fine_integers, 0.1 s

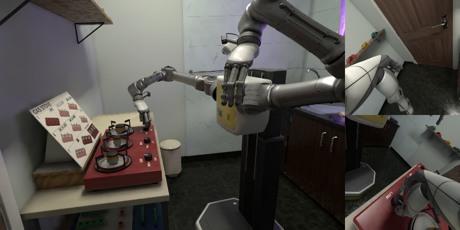R 537 -224 119, 0 0 -100, -21 98 0, 43, tips 14 21 135, 26 79 135, 7 80 135, -11 45 65. L 342 481 407, 0 0 -100, -71 -70 0, 104, tips 9 10 133, 25 -112 135, 6 -113 135, -11 -113 131. Base. Camera 645 1019 535, -21 -94 -28, -97 23 -4
53663,-22427,11897,3269,-31242,-1,4255,1364,2079,13455,2629,7930,13523,716,7979,13537,-1060,4510,6482,34193,48065,40651,28989,-12082,66,10370,877,991,13309,2491,-11246,13485,648,-11256,13531,-1138,-11323,13129,0,0,0

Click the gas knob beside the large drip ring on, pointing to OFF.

53736,-22418,12085,3258,-31229,-1,4316,1334,2009,13455,2526,8016,13520,713,8053,13535,-1060,4410,6982,34232,48052,40648,28987,-12081,59,10370,877,990,13309,2492,-11246,13485,648,-11256,13531,-1140,-11323,13129,7,-20,0
